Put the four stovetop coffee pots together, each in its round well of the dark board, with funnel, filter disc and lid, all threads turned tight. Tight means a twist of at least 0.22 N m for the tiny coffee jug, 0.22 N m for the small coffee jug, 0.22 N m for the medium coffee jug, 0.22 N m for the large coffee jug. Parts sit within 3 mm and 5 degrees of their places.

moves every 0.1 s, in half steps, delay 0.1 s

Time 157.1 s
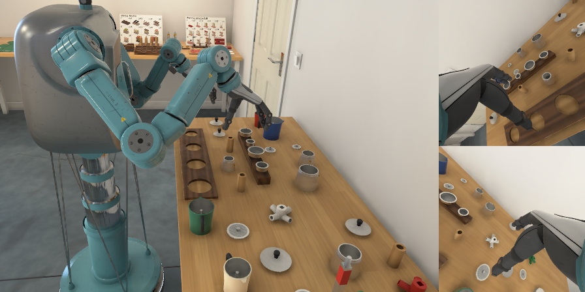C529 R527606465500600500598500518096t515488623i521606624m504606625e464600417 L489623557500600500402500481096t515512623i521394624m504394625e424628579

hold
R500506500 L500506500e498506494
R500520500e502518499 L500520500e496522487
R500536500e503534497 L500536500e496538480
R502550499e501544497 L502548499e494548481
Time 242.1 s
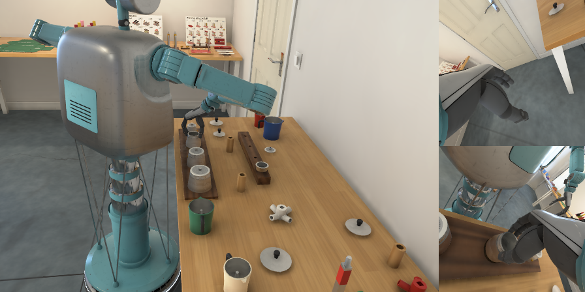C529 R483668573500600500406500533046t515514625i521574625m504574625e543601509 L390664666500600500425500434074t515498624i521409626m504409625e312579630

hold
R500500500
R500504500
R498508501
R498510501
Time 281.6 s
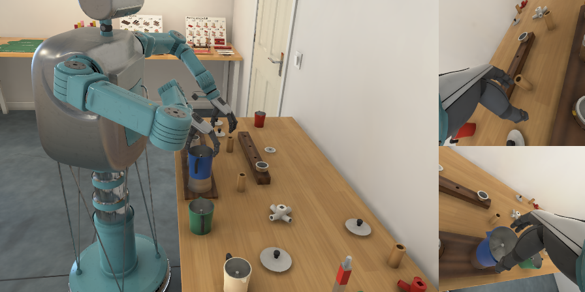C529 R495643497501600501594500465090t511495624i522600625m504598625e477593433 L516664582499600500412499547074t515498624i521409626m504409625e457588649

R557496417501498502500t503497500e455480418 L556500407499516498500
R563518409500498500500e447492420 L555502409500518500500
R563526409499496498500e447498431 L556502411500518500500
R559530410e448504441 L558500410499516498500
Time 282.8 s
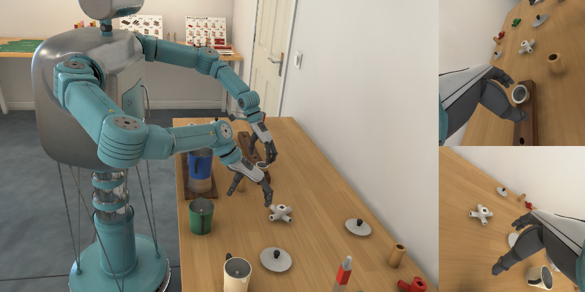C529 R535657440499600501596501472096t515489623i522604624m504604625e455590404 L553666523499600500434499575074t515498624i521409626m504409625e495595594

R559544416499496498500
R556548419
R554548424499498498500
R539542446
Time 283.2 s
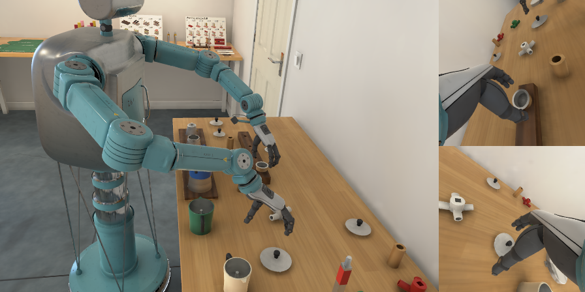C529 R548667422499600501597501474096t515489623i522604624m504604625e459595408 L554667522500600500435500576074t515498624i521409626m504409625e495595593

R524534469
R511520488
hold
hold
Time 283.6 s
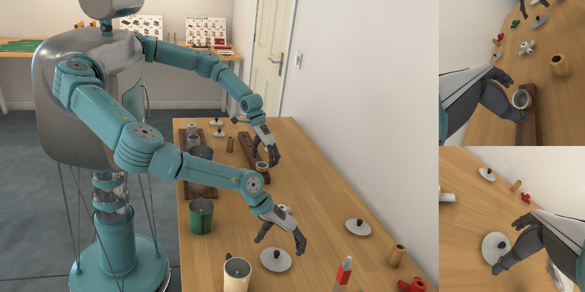C529 R552672415500600500597500474096t515489623i522604624m504604625e461598411 L554667522500600500435500576074t515498624i521409626m504409625e495595593

R501500502
L500502500t500498500i500502500m500503500
L500512500t500495500i500504500m500505500
L498522501m500505500
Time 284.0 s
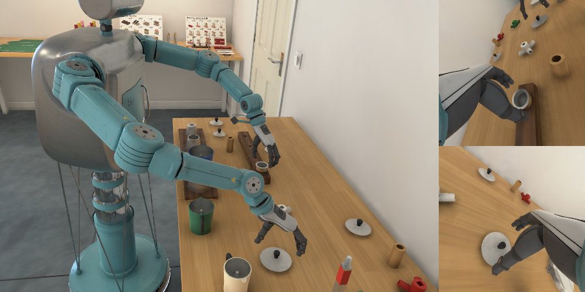C529 R552672416500600500597500474096t515489623i522604624m504604625e462598412 L554667522500600500435500576072t515497624i521410626m504410625e495595593

L498526501t500496500i500504500m500505500
L500524500t500496500i500504500m500505500
L500520500t500496500i500504500m500505500
L500514500t500496500i500504500m500505500
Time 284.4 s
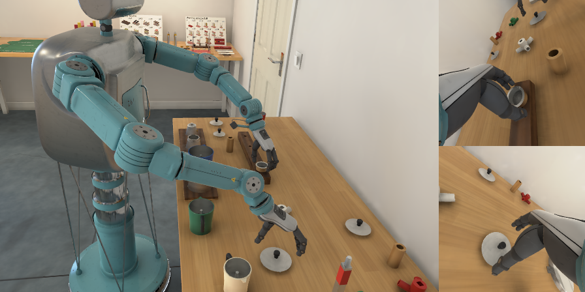C529 R552672416500600500597500474096t515489623i522604624m504604625e462598412 L554673522500600500435500576059t515491625i521416626m504418625e494599591

Lt500496500i500504500m500505500
L500502500t500496500i500505500m500505500
Lt500496500i500505500m500505500
Lt500496500i500505500m500505500
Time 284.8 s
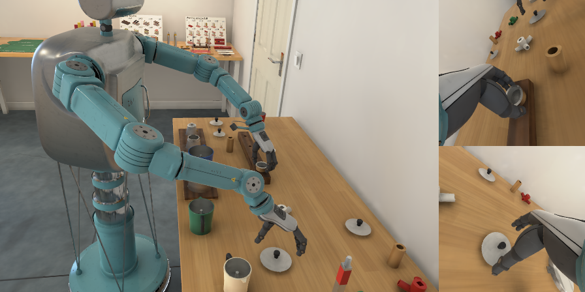C529 R552672416500600500597500474096t515489623i522604624m504604625e462598412 L554674522500600500435500576050t515487624i521421626m504423625e494600591

Lt500496500i500506500m500505500
Lt500496500i500506500m500505500
Lt500496500i500506500m500502500
Lt500499500i500501500
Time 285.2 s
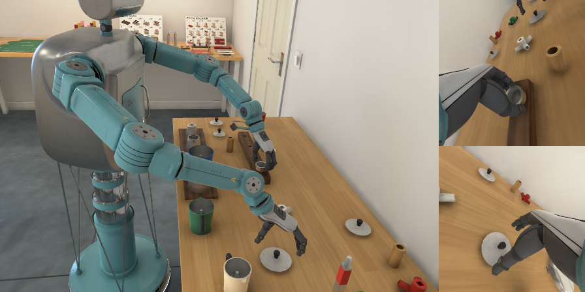C529 R552672416500600500597500474096t515489623i522604624m504604625e462598412 L554674522500600500435500576041t515484625i521427626m504428626e494600591

Lt500495499i500503499m500502499
Lt500490499i500506499m500503499
Rt500503501i499494501m501497500 L500498500t500489498i499507498m500504498
R500502500t500505501i499492501m501494500 L500482500m500504499
Rt500505501 L497460503t501489499i499508499m500506499
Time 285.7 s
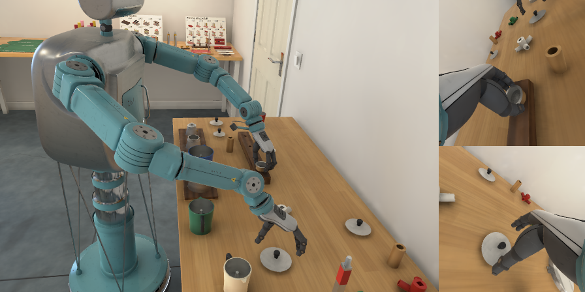C529 R552672416500600500597500474096t515491624i521601625m504603625e462598412 L554673522500600500435500576039t515482624i521428625m504428625e494600591

R500502500t500505500i500495500m500494500 L484438516500504500500t501490499i500508499
R500502500t500504500i500496500m500494500 L463428529501510502500e499448563
R499504503t500504500i500496500m500494501e504494501 L439440545501516502500
Rt500504500i500496500m500494500e504494501 L418462560501520502500
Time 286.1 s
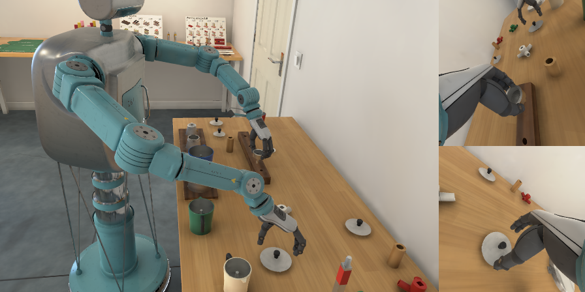C529 R552673416500600500597500474082t515497625i521593626m504595625e462598412 L548660526500600500439500579038t516482624i521428626m504429626e495592600

R500502500t500504500i500496500m500495500 L410476566500522500500
R499502498t500504500i500496500m500495500 L408484567500524500500
R499504498t500504500i500496500m500495500 L405488566501524502500
R500504500t500504500i500496500m500495500 L406490568501524502500
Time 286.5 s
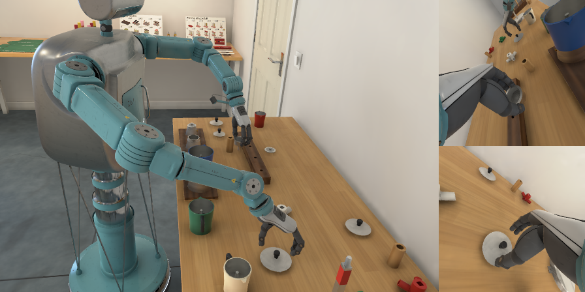C529 R552674416500600500597500474071t515502625i521589626m504588625e462598412 L529655540501600500453500588038t516482624i521428626m504429626e487587620

R501504502t500504500i500496500m500495500 L406492568501524502500
R500504500t500504500i500496500m500495500 L406494568501524502500e436482571
R500506500t500504500i500495500m500495500 L408496567501524502500e431486566
R500506500t500504500i500495500m500495500 L408498567501524502500e423492562
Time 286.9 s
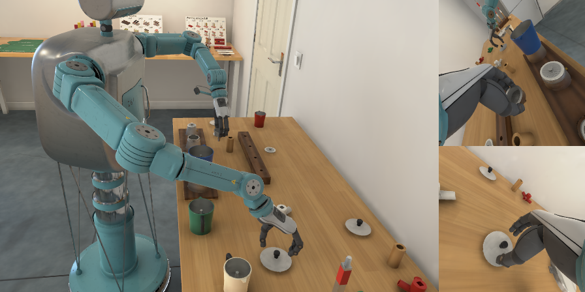C529 R552675416500600500597500474061t515507625i521584626m505582625e462598412 L509653554501600500469500595038t516482624i521428626m504429626e474584637

R500506500t500504500i501495500m500495500 L406504568501524502500
R497508499t500504500i501495500m500495500 L409510564501522502500
R497508499t500504500i500495500m500495500 L423534556501520502500
R500508500498500501500t500504500i500495500m500495500 L440556542501516502500
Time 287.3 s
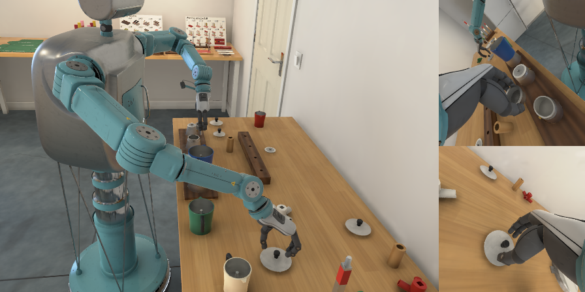C529 R552676416500600500597500474049t515512625i521576626m505575625e462599413 L488657569501600500486500599038t516482624i521428626m504429626e453584651

R502508499t500505500i500495500m499495500 L467558523
R502508499t500505500i500495500m499495500 L490548507
R500508500t500505500i500495500m500495500 L500528500
R501508502t500505500i500494500m500495500
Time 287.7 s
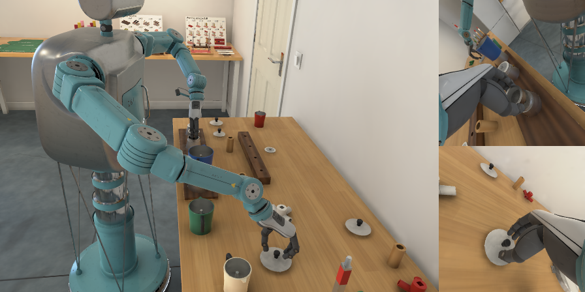C529 R552678416500600500597500474037t516518625i521570626m504569625e463600414 L484667572500600500490500599038t516482624i521428626m504429626e451586651

R500506500t500505500i500494500m500495500
R500506500t500506500i500494500m500495500
Rt500506500i500494500m500495500
Rt500506500i500494500m500495500
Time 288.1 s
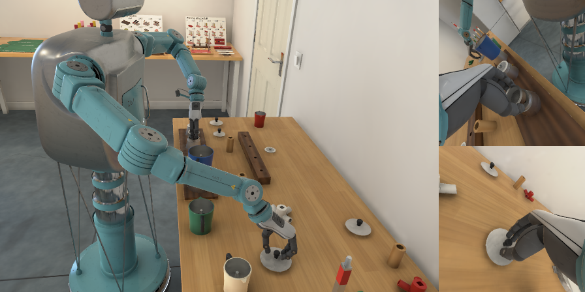C529 R552679416500600500597500474025t516523625i521564626m504563625e463601414 L484667572500600500490500599038t516482624i521428626m504429626e451586651

Rt499506500i500494500m500495500
Rt499506500i500494500m500495500 Lt499489498
Rt500506500i500494500m500495500
Rt500502500i500495500m500494500
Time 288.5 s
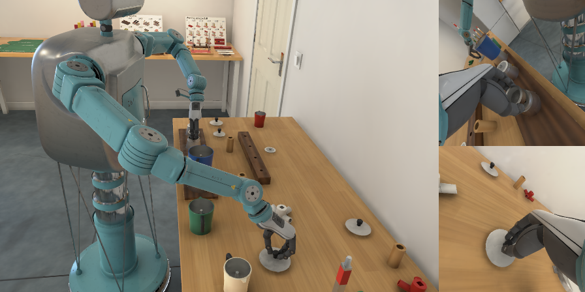C529 R552679416500600500597500474012t515530625i521557626m504557626e463601414 L484667572500600500490500599038t515482624i521428626m504429626e451586651

Rt500505499i500497499m500499499
Rt501509497i499495497m500499498
Rt501514496i499494497m500498498
Ri499493497
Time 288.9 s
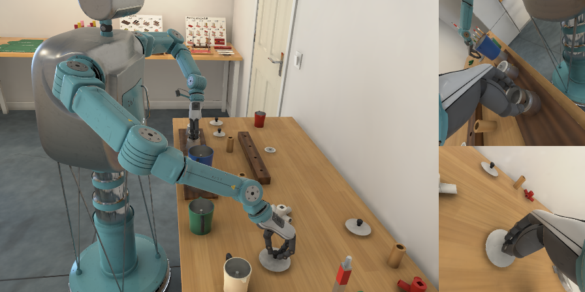C529 R552679416500600500597500474010t515531625i521556626m504557625e463601414 L484667572500600500490500599038t514482624i521428626m504429626e452586651

Rt501511497i499492497m501496498
hold
L498500501502502499500
L497500499511502496500t501489498
L497502499521502493500
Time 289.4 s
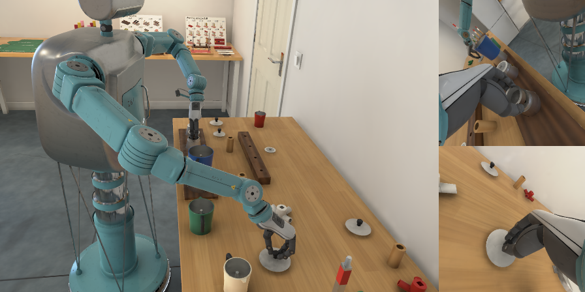C529 R552679416500600500597500474010t515531625i521556626m504557625e463601414 L483667572501600502490498600038t514482624i521428626m504429626e452586651

L499504496524500497500
L501506496519500500500
L501504496510500499500
L501502496
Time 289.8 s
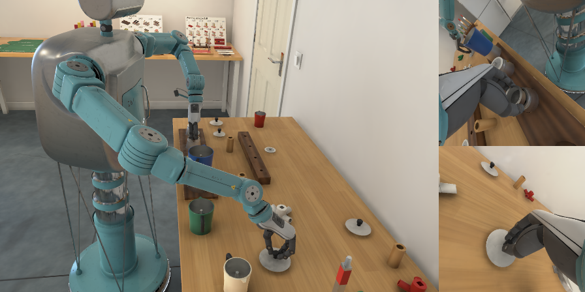C529 R552679416500600500597500474010t515531625i521556626m504557625e463601414 L483668572503599517491483598038t515482624i521428626m504429626e457587649

L501502496500500500500
L501502496498500501500
L499502498492500501500
L499506503483500499500
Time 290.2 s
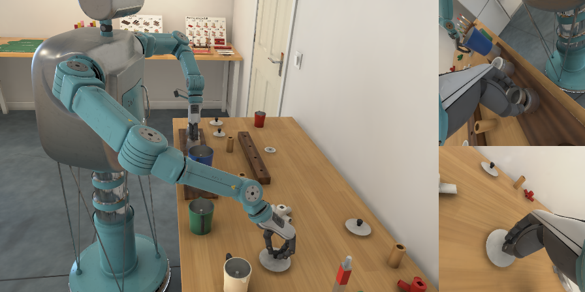C529 R552679416500600500597500474010t515531625i521556626m504557625e463601414 L484668571503599515491485598038t515482624i521429625m504429626e457587648

L498506507479500498500
L499506509479500498500
L499506509482500497500
L500506506487500498500t502489499
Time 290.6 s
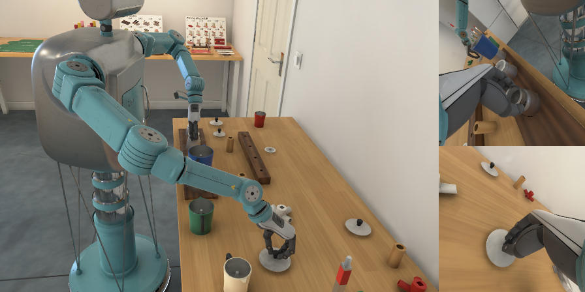C529 R552679416500600500597500474010t515531625i521556626m504557625e463601414 L483669572504600501490499600038t515482624i521429625m504430625e452587651

hold
L501504504
hold
hold
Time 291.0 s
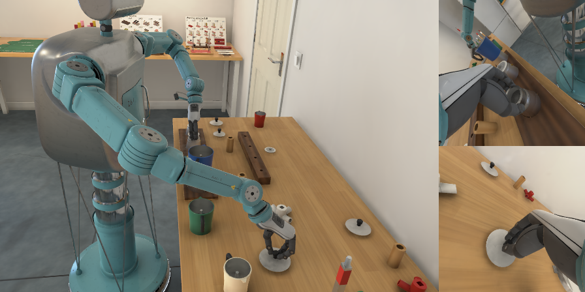C529 R552679416500600500597500474010t515531625i521556626m504557625e463601414 L483669572505600496491504599038t516482624i521429625m504430625e450587652

R499482503500498500500 Lt500492499i499505499m500503499
R494462508500496500500 L501506502t500497500i500502500m500501500
R481444531500490500500 Lt500501500i500499500m500499500
R464436558500482500500 L499506503t500501500i500499500
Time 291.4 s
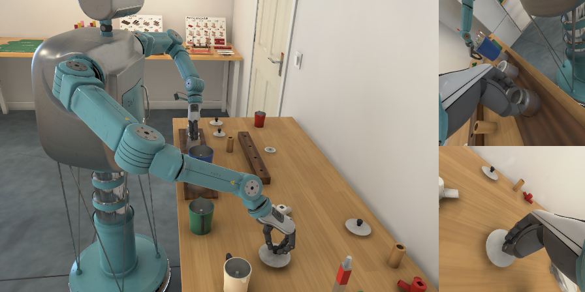C529 R551674417500600499597500477010t515531625i521556626m504557625e462599412 L483669572505600496491504599039t516483624i521428626m504429625e450587652

R452436572500476500500 Lt500501500i500498500m500497501
R446442580501474502500 L501500502t500502500i500497500m500497501
R444448583503472501500e473468473 L501486502t500505500i500492500m500491501
R443450583503472501500 L506472500501496502500t500510500i500488500m500483500
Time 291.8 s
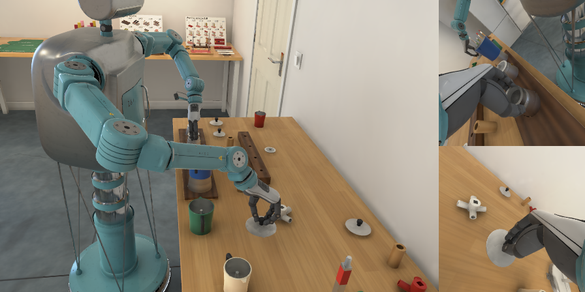C529 R539660435500600500600500497010t515531625i521556626m504557625e453590402 L483668573505600497490504599047t516486625i521424626m504425626e449586652

R441452584501472502500 L536462501501484502500m500487500
R441454586501472502500 L570464503501470502500t500504500m500494500
R444454587500472500500 L594476504501460502500e530492488
R443456585501472502500 L602490505501456502500t500499500e541494483
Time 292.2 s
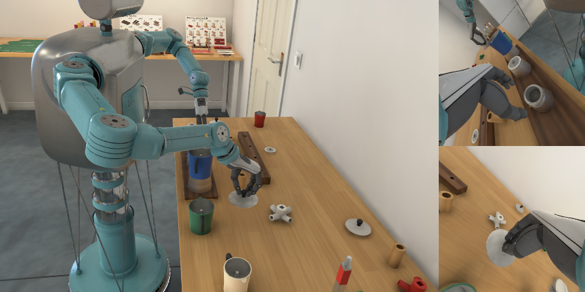C529 R528650451500600500599500515010t515531625i521556626m504557625e450587400 L494662573504600498475503597065t516493625i521415626m504413626e450585652

R443458585501470502500 L604498505501456502500
R442458588501470502500 L604502505502456499500
R442460588503472501500e518480511 L605506507502454499500
R442462588503472501500 L605508507500454500500
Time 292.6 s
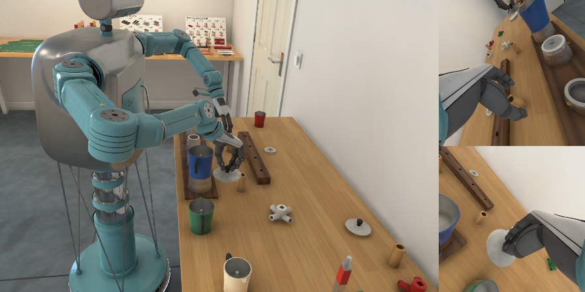C529 R515641470500600500593500536010t515531625i521556626m504557625e451584400 L516661574503600500444502583064t515493625i521414626m504414626e460585647

R442464588500470500500 L602510505501456502500
R440470588500470500500 L602512505501456502500
R440480588501470502500 L605514507500454500500e552514452
R444492583501472502500 L605518507500454500500e551514448
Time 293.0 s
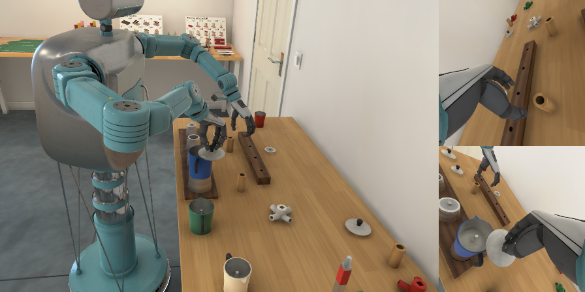C529 R502634489501600500583500555010t515531625i521556626m504557625e458581404 L539663576501600500420501560064t515493625i521414626m504414626e471588639

R460512559501482502500 L603522507500456500500
R478526530501490502500 L600528506500458500500
R493520511 L594538504500460500500
R499506503502498499500 L581546504500464500500
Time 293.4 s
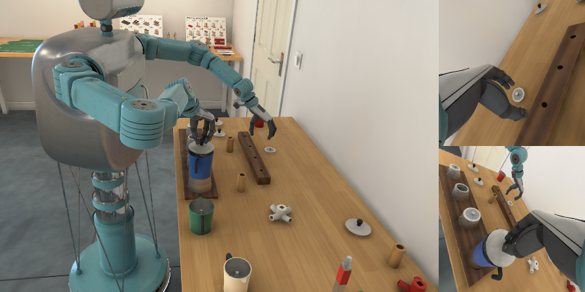C529 R494637499499600500576501565010t515531625i521556626m504557625e465583411 L563669577500600499404500528064t515493625i521414626m504414626e484594622

L554546504502476499500
L527540504502488499500
L509524501
L503508501
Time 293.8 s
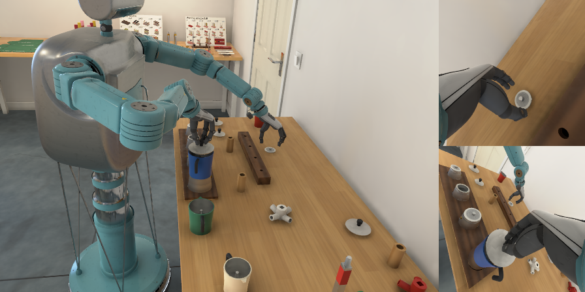C529 R494637500500600500575500566010t515531625i521556626m504557625e464583411 L571677578499600500401499516064t515493625i521414626m504414626e488600613

hold
hold
hold
R499504498
R499510498
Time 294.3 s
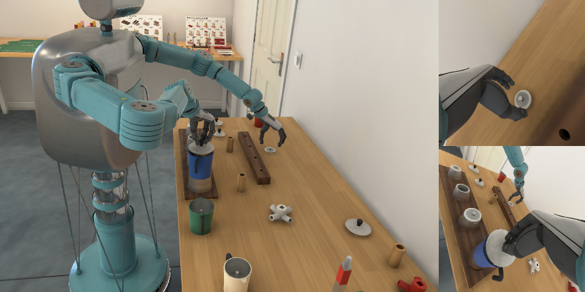C529 R494637500500600500575500566010t515531625i521556626m504557625e464583411 L571677578500600500401500516064t515493625i521414626m504414626e488600613

R497512499
R500510500
R500510500
R500510500
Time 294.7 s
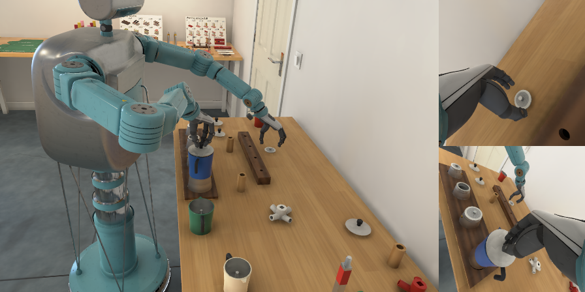C529 R494639499500600500575500566010t515531625i521556626m504557625e464584411 L571677578500600500401500516064t515493625i521414626m504414626e488600613

R500506500
R500502500
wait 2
R500502500t500506499i500496499m500498500 L499502498t500495500i500504500m500505500
R500504500t500499500i500499500m500499500 L499504498
Ri500501500m500501500 Li500504500m500505500
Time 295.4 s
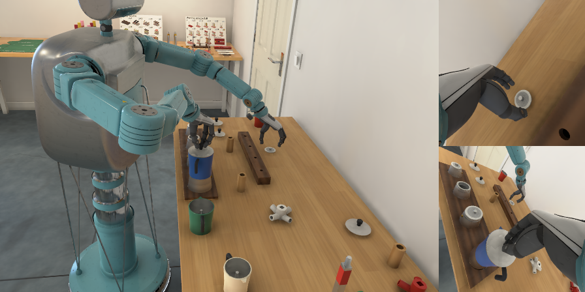C529 R494640499500600500575500566011t515531625i521556626m504557625e464585411 L571677578500600500401500516059t516490625i521416626m504416626e488600613

R500502500t500499500i500502500m500502500 L502502499t500496500i500505500m500506500
R499500498t500498500i500503500m500503500 L502504499t499496500i500505500m500506500
R500494500t500497500i500503500m500503500e502488499 L499506498i500505500m500506500
R500480500t500493499i500512499m500510499 L499508498t500496500i500506500m500506500
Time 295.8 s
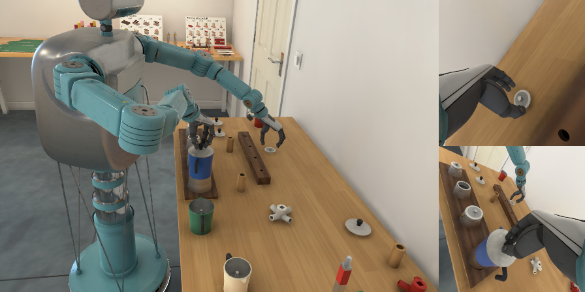C529 R494641499500600500575500566016t515528625i521559626m504559626e464584411 L571678578500600500401500516048t515486625i521422626m504423626e488601612

R503468495t500489500i500516500m500514500 L500510500t500496500i500506500m500506500
R508466466500504500500t500485500i500518500m500516500 L500510500t500496500i500506500m500506500
R517472434500506500500t500483500i500517500m500518500 L500510500t500496500i500506500m500506500
R520492412500506500500t501482500i500517500m500518500 L501510497t500495500i500506500m500506500
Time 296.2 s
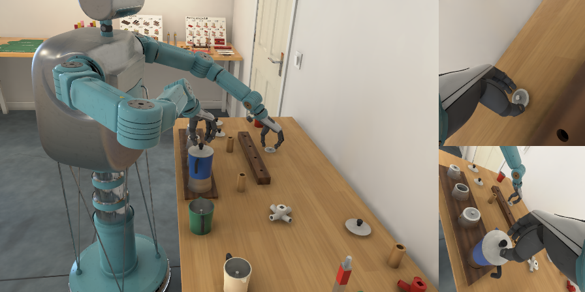C529 R495634494500600500577500564046t515515625i521577626m504575625e459580405 L571680578500600500401500516036t515481625i521429626m504431626e488602611

R524510402500506500500t501482500i500517500m500518500 L499512498t500495500i500506500m500506500
R525520400500506500500t500484499i500514500m500517500 L500512500t500495500i500506500m500506500
R527524401500508500500i500510500e433498462 L501510502t500495500i500506500m500506500e502498493
R525528402498508501500t500497500i500506500 Lt500494500i500507500m500506500
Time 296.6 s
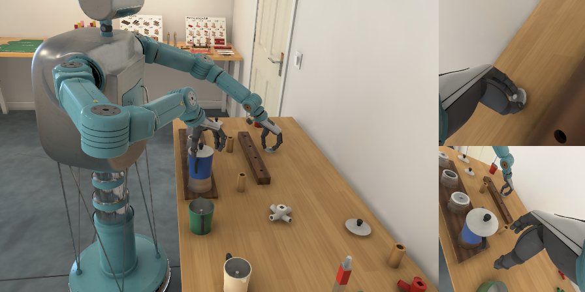C529 R501636473500600501580500561089t515494624i521598626m504598626e443580395 L571683577500600500401500516023t515476625i521437626m504438626e489603610

R525528402498508501500 Lt500494500i500507500m500506500
R525530402500508500500 Lt500494500i500507500m500506500
R525530402499506498500 Lt500494499i500507499m500506499
R525530402497506499500 Lt500494499i500506499m500505499
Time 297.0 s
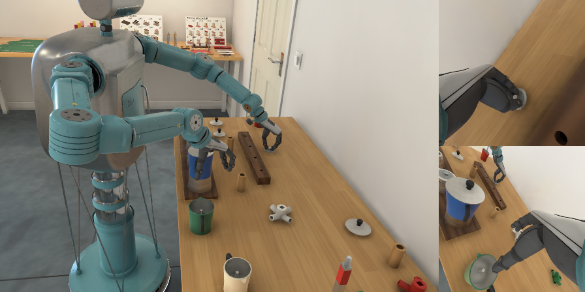C529 R506643452500600501583500556094t515492624i521600626m504601625e432582390 L571683577500600500401500516009t515469625i521445626m504445626e489602610

R524532402498508501500 Lt500497500m500500499
R524532402500508500500 Lt500496499m500501499
R525532402500506500500 Lt500492498i499505498m500503499
R525530402499506498500 Lt501490497i499507497m500505498
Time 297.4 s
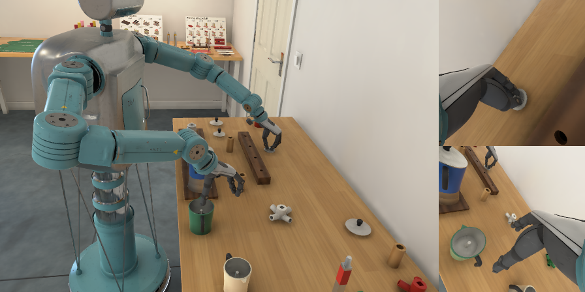C529 R511649433500600500586500552093t515493624i521600626m504601625e429583389 L571683577500600500401500516005t515467625i522447626m504447625e489602610

R526530404497506499500e507504502
R524532402498508501500 Lt501489497i499507497m501505498
R526530404498508501500 Lt500491497i499506498
R524532404498506501500 Lt500490497
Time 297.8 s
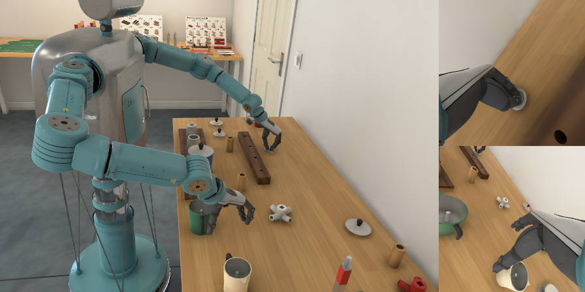C529 R517656409500600500588500547093t515493624i521600626m504601625e431585390 L571683577500600500401500516003t515466624i521449625m504448625e489602609

R524530411499506498500 Li500507498
R517524429
R511516455497504499500
R506506479
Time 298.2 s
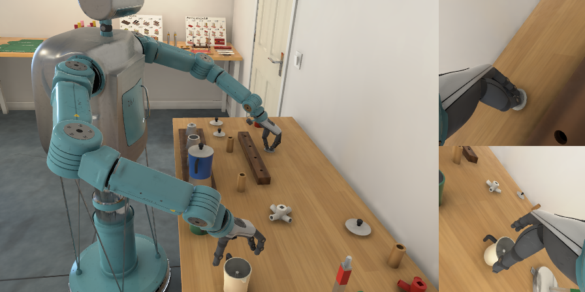C529 R521662393500600501590500544093t515493624i521600626m504601625e435589392 L571683577500600500401500516002t515466624i522449625m504448625e489602610

R502502493
hold
hold
L500486500
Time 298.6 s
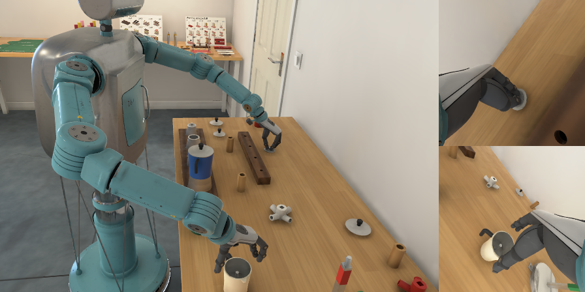C529 R522663391500600500590500543093t515493624i521600626m504601625e436590393 L571683577500600500401500516002t515466624i522450625m504448625e489602609

L496468499
L477442499500510500500
L451430499500520500500
L427436496500528500500
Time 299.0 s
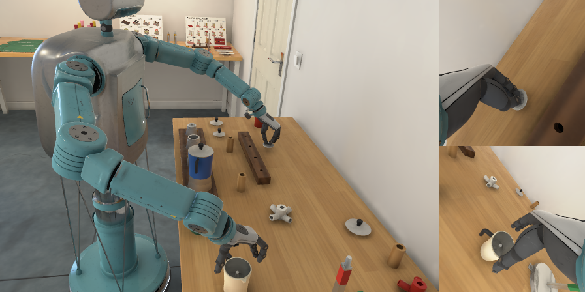C529 R522663390500600499590500543093t515493624i521600626m504601625e436590393 L568674577500600500402500521002t515466624i522450625m504448626e487598615

L410452493498536501500
L400466494498540501500e452466572
L395476493499542503500
L395482493501544502500t501489497
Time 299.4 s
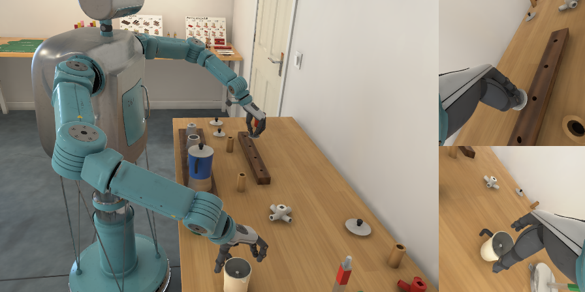C529 R522662391500600500590500543093t515493624i521600626m504601625e436590393 L545664576500600500413500549002t515466624i522450625m504448626e476589635

L393486494501544502500
L393490492499544503500
L393494492499544503500
L393496494500544500500
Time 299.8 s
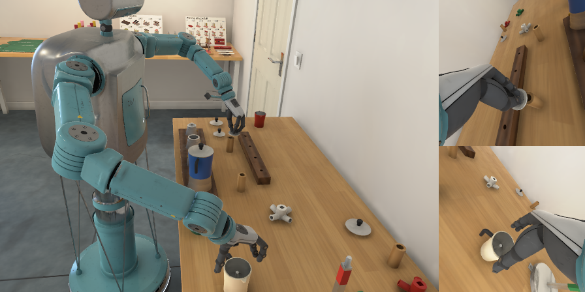C529 R522663391500600500590500543093t515493624i521600626m504601625e436590393 L522662574500600500433500574002t515466624i522449626m504448626e465586644

L393496494500544500500
L393498492499542503500
L393502492499542503500e460492521
L395506493501542502500e466492517
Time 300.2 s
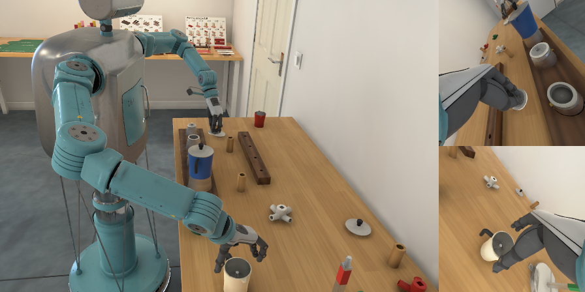C529 R522663391500600500590500543093t515493624i521600626m504601625e436590393 L502661573500600500456500590002t515466624i522449626m504448626e457585649

L401508494501540502500
L429516495499530503500
L459520496498518501500
L483514499
